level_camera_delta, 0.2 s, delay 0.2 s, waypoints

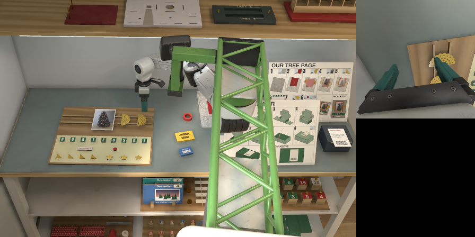R -122 1364 1529, 0 100 -1, 4 -1 -100, 94. Base. Camera 2225, 2 69 72, 100 -3 0

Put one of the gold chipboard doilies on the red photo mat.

R415500424500497500500 B500500500
